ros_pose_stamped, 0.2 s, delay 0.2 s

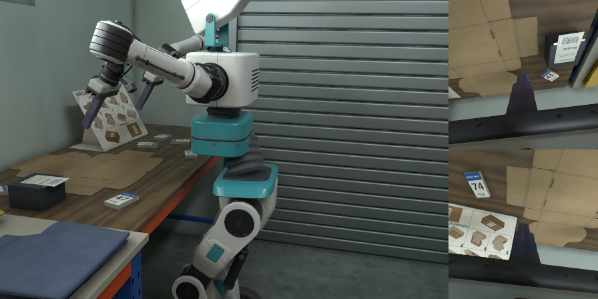R 454 -210 224, 50 0 -87, 0 100 0, 0. L 454 209 224, 50 0 -86, 0 100 0, 0. Base. Camera -255 1376 483, 20 -95 -25, -98 -21 3
right_pose: {position: {x: 0.4541, y: -0.2101, z: 0.2243}, orientation: {x: 0.000, y: 0.966, z: -0.001, w: 0.259}}
right_gripper: {position: 0.0000}
left_pose: {position: {x: 0.4538, y: 0.2094, z: 0.2241}, orientation: {x: 0.000, y: 0.965, z: -0.001, w: 0.261}}
left_gripper: {position: 0.0000}
base: {forward: 0.0000, left: 0.0000, turn_left: 0.000}

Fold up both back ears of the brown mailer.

right_pose: {position: {x: 0.5083, y: -0.2064, z: 0.1608}, orientation: {x: -0.002, y: 0.987, z: 0.021, w: 0.160}}
right_gripper: {position: 0.0400}
left_pose: {position: {x: 0.5083, y: 0.2024, z: 0.1606}, orientation: {x: 0.002, y: 0.986, z: -0.019, w: 0.163}}
left_gripper: {position: 0.0400}
